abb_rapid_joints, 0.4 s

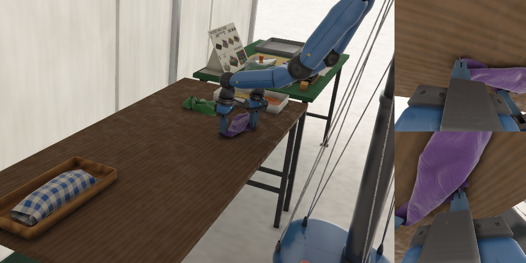R joints -29 14 62 0 -76 68, 450 -9 823, 1 0 -100, -62 -78 0, 2. L joints -7 21 54 0 -75 7, 538 155 834, 0 0 -100, 0 -100 0, 2. Torso joints 837. Base. Camera -43 1965 1632, 33 -86 -40, -92 -39 7
T_ROB_R: MoveAbsJ [-29.3,13.8,62.5,-0.1,-76.0,67.7], vmax, fine, tool0;
T_ROB_R: g_MoveTo 1.8;
T_ROB_L: MoveAbsJ [-7.4,21.0,53.8,0.3,-74.8,7.1], vmax, fine, tool0;
T_ROB_L: g_MoveTo 2.3;
Set_torso [837.5];
Set_base [0.0,0.0,0.0];

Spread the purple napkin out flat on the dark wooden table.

T_ROB_R: MoveAbsJ [-28.7,11.7,72.1,-0.2,-84.0,63.8], vmax, fine, tool0;
T_ROB_R: g_MoveTo 0.0;
T_ROB_L: MoveAbsJ [-7.1,17.6,64.1,0.2,-81.6,4.0], vmax, fine, tool0;
T_ROB_L: g_MoveTo 5.4;
Set_base [0.0,-0.1,0.0];
